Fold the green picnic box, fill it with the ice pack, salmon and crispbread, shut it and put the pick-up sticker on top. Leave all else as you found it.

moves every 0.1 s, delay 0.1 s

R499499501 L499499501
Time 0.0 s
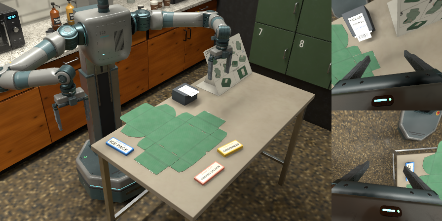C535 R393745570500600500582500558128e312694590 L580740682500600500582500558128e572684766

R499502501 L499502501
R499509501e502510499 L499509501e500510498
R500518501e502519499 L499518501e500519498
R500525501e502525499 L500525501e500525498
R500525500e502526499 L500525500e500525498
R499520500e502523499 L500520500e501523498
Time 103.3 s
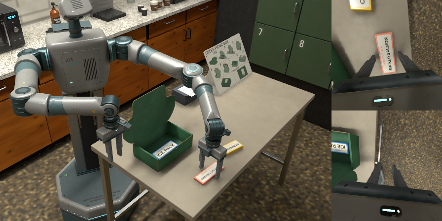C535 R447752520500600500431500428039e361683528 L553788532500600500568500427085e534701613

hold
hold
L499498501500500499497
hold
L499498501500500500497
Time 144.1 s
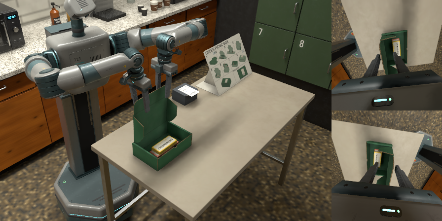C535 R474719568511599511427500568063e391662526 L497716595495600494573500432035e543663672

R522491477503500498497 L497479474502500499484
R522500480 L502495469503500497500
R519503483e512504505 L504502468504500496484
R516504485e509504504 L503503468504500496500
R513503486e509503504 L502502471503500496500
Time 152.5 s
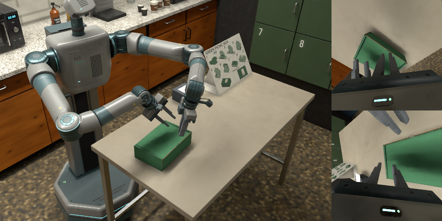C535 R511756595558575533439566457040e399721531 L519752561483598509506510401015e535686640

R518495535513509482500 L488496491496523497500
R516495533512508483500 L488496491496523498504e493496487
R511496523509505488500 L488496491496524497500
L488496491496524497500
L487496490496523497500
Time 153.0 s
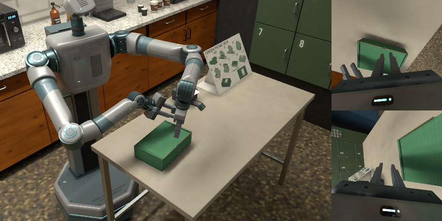C535 R517755607575555537451584475030e397737537 L514751557489599508475505403019e533685636

L487496490496523498505
L487496490496523498500
L488496491496524498500
L488497491496524497500
L487496490496524497504e494497491
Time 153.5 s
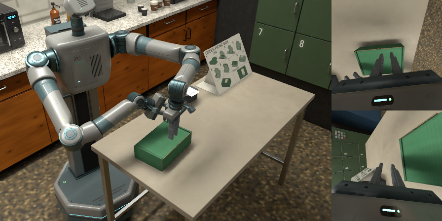C535 R518754608576553537452585477030e397738538 L509749553496600505440501420024e531685632

L486496490496523497500e494496491
L488496490496522498500
L491498494497515499500
hold
hold
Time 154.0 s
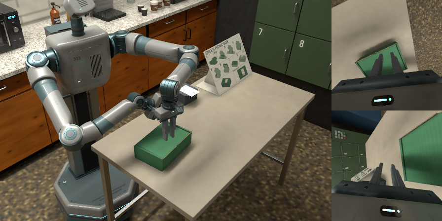C535 R518754608576553537452585477030e397738538 L505748549500600500419500441028e530683630

hold
B500500501
B499502510
B498505525
B496509542
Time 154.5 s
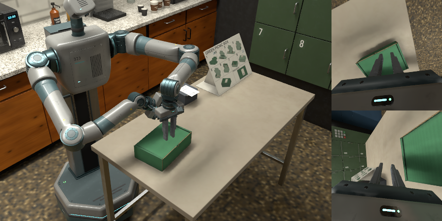C535 R520754612575553540453585476030e402738539 L508749553500600500420500440028e531683636

L501498503500500500500 B495511555
B494513564
B494514566
B495513563
L498499500 B496510554
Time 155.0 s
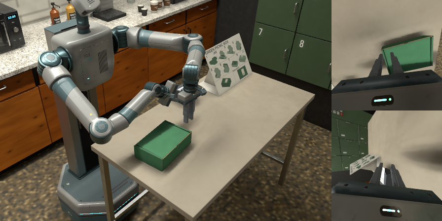C535 R532755648565553554459585466030e427738550 L532748587500600500434500425028e537683668

B496508541
B498505524
hold
hold
hold
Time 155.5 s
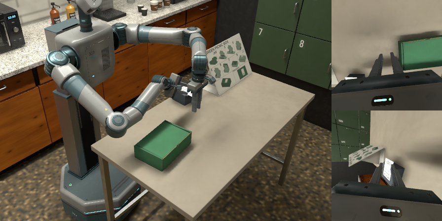C535 R535754666560553560463585462030e443738560 L541748606500600500442500419028e538683691

hold
hold
hold
hold
hold
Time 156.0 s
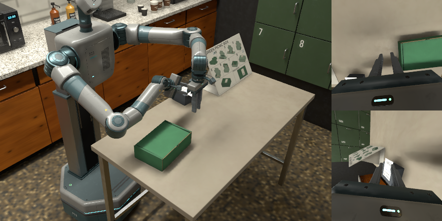C535 R535755666560553560463585462030e444738560 L541748606500600500442500419028e538683691

R499510501506500494500
R499522503512500488500
R498532503516501484500
R498533503517501483497
R501529506515501485500
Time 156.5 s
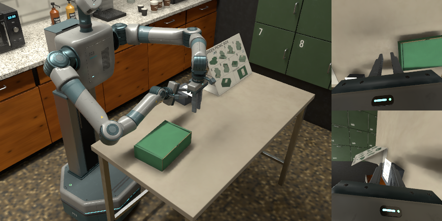C535 R535763667567533567477594477027e432755562 L541748606500600500442500419028e538683691

R506524510512501488500
R511515514508501492500
R513508516
R514503516
R515500517
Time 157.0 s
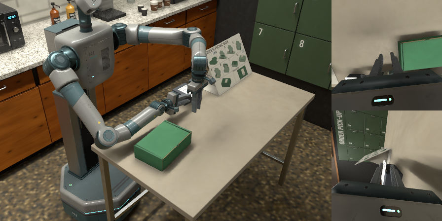C535 R539771672570517569487598488027e429763569 L541748606500600500442500419028e538683691

R515500516
R514500516
R510500511
hold
hold
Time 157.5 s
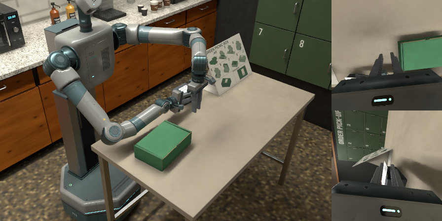C535 R545771678570518569487598488027e434762575 L542749606500600500442500419028e538683691

hold
R498498500500500500473
hold
R499499500
hold
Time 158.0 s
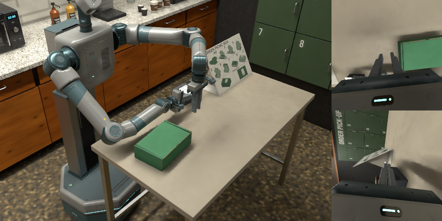C535 R545770678570517569488599488000e434762575 L541748606500600500442500419028e538683691

hold
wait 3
R499500500
R499495500
R499487500
R498478500e504495498
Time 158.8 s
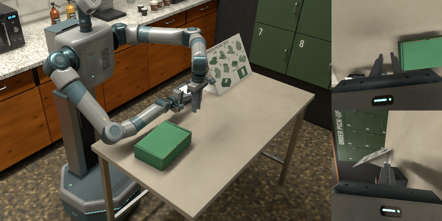C535 R545769678570518569487598488000e435761575 L542749606500600500442500419028e538683691

R498473500e505494498
R498471500e506493498
R499469500e507491497
R499469500e508490497
R499471500e508490497
